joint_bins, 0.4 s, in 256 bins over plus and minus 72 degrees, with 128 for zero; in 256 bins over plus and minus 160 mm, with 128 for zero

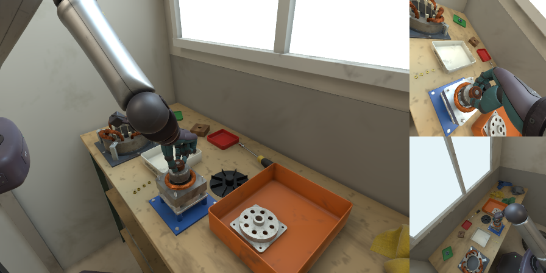R joints 9 50 -42 106 -93 -65 45, 461 -203 978, 0 1 -100, 83 55 1, 26, tips 15 26 124, 24 67 125, 6 67 125, -10 42 56, -22 42 51. Torso joints 798. Base. Camera 221 -652 1360, 51 69 -51, 78 -62 -5

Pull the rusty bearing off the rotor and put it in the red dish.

123 127 125 127 124 132 135 31 128 128 128 128 128 128 128 128 128 128 128 128 128 128 128 128 128 128 128
